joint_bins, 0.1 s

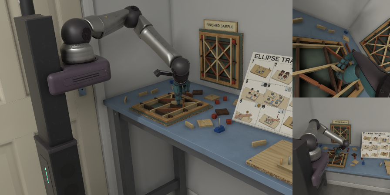R joints -19 88 -56 102 -56 -88 40, 492 -67 922, 2 7 -100, 67 74 6, 15, tips 14 32 124, 24 61 125, 6 61 125, -10 42 58, -22 41 52. Torso joints 888. Base. Camera -475 -1225 1508, 53 78 -35, 81 -59 -8

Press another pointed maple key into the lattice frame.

128 128 128 128 128 128 128 42 128 128 128 128 128 128 128 127 128 128 128 129 128 128 129 128 128 128 128
